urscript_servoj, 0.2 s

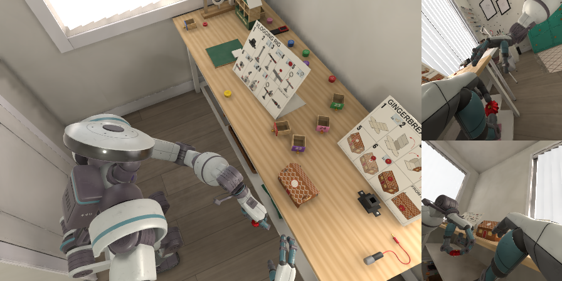R joints -40 75 52 112 13 44 73, 555 -424 763, 36 73 -58, 59 31 75, 114, tips 22 -9 153, 30 125 155, 6 125 154. L joints 72 5 -54 119 31 -80 10, 551 -277 703, 7 -21 -98, -44 87 -22, 19, tips 24 -31 133, 26 -83 136, 9 -56 79. Torso joints 221. Base. Camera 330 -528 1915, 15 50 -85, 90 -42 -9
servoj([-0.6940, 1.3173, 0.8996, 1.9598, 0.2205, 0.7722, 1.2775]) # right
rq_move(10) # right
set_thumb([0.022, -0.009, 0.153]) # right
set_index([0.030, 0.125, 0.155]) # right
set_middle([0.006, 0.125, 0.154]) # right
servoj([1.2606, 0.0854, -0.9510, 2.0753, 0.5436, -1.3942, 0.1821]) # left
rq_move(215) # left
set_thumb([0.024, -0.031, 0.133]) # left
set_index([0.026, -0.083, 0.136]) # left
set_middle([0.009, -0.056, 0.079]) # left
set_torso([0.221])
set_base([0.000, 0.000, 0.0000])

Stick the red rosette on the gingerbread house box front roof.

servoj([-0.6935, 1.3710, 0.9878, 1.9635, 0.2059, 0.7272, 1.3919]) # right
set_middle([0.006, 0.125, 0.155]) # right
servoj([1.3293, 0.0884, -0.9538, 2.1149, 0.4981, -1.4243, 0.2744]) # left
rq_move(248) # left
set_thumb([0.024, -0.037, 0.130]) # left
set_index([0.028, -0.073, 0.132]) # left
set_base([0.000, 0.000, -0.0001])
